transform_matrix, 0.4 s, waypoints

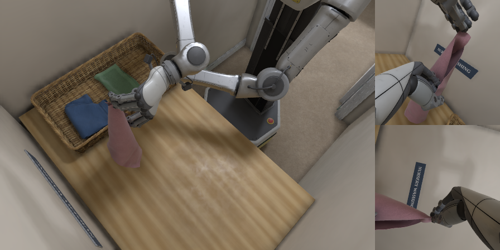R 851 112 441, 72 -59 -36, 68 69 22, 0, tips 18 47 135, 27 55 136, 6 51 135, -11 52 132. L 833 59 271, 80 -37 -47, -42 -91 1, 15, tips 16 -34 134, 25 -66 135, 7 -64 135, -11 -65 131. Base. Camera 967 524 1089, -31 -34 -89, -80 59 6
right matrix: -0.120 0.685 0.719 0.851 0.406 0.695 -0.594 0.112 -0.906 0.220 -0.361 0.441; gripper: 0.000; thumb: 0.018 0.047 0.135; index: 0.027 0.055 0.136; middle: 0.006 0.051 0.135; ring: -0.011 0.052 0.132
left matrix: 0.430 -0.416 0.801 0.833 -0.191 -0.909 -0.369 0.059 0.882 0.006 -0.471 0.271; gripper: 0.015; thumb: 0.016 -0.034 0.134; index: 0.025 -0.066 0.135; middle: 0.007 -0.064 0.135; ring: -0.011 -0.065 0.131
base: 0.000 0.000 0.000

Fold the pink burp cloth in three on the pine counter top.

right matrix: -0.120 0.685 0.719 0.851 0.405 0.695 -0.594 0.112 -0.906 0.220 -0.361 0.441; thumb: 0.020 0.064 0.128; index: 0.023 0.043 0.131; middle: 0.006 0.046 0.132; ring: -0.011 0.052 0.131
left matrix: 0.430 -0.416 0.801 0.837 -0.191 -0.909 -0.370 0.058 0.882 0.006 -0.471 0.272; gripper: 0.004; thumb: 0.016 -0.039 0.134; index: 0.025 -0.059 0.135; middle: 0.007 -0.056 0.135; ring: -0.011 -0.057 0.131
